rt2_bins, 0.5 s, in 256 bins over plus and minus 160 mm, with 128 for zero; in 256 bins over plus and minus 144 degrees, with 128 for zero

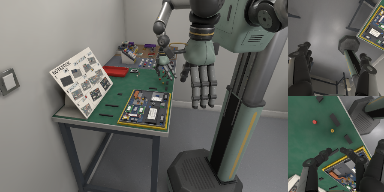R 306 -311 90, 1 0 -100, -60 80 0, 20, tips 0 -20 145, 23 103 129, 0 18 147, -23 102 129. L 396 360 360, 0 0 -100, 1 -100 0, 126, tips 0 76 145, 23 -74 147, 0 -74 147, -23 -74 147. Base. Camera 615 798 620, -14 -84 -52, -99 17 0

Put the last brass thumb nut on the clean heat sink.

0 109 104 97 128 128 130 213 128 128 128 128 128 128 128 128 128 128 128 128 128 128 128 128 128 128 0 128 128 128 128 128 128 128 128 128 128 128 128 128 128 128
